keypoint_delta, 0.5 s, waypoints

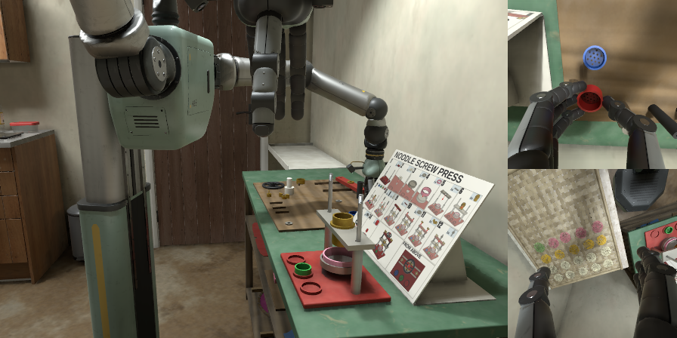R 19 29 398, 0 100 0, 15 0 99, 126, tips 0 -75 145, 23 74 147, 0 74 147, -23 74 147. L 402 396 1246, 0 100 0, -11 0 99, 34, tips 0 23 144, 23 -17 145, 0 -29 147, -23 -18 145. Base. Camera 469, 0 22 98, 100 1 0

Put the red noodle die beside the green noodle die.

R499500500501500499501500499 L398435451503500486493500514t500491498i500500500m500515497r500500500 B500500500
